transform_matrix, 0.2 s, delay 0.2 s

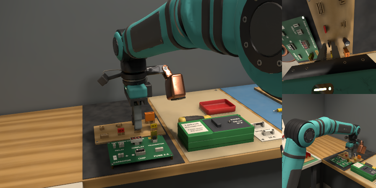R 792 -143 37, 0 0 -100, 94 -34 0, 17. Camera 126 219 391, 82 -47 -33, -51 -86 -6
matrix: 0.337 0.941 -0.001 0.792 0.941 -0.337 0.002 -0.143 0.001 -0.001 -1.000 0.037; gripper: 0.017

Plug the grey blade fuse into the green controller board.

matrix: 0.337 0.941 0.001 0.792 0.941 -0.337 0.001 -0.143 0.001 0.000 -1.000 0.029
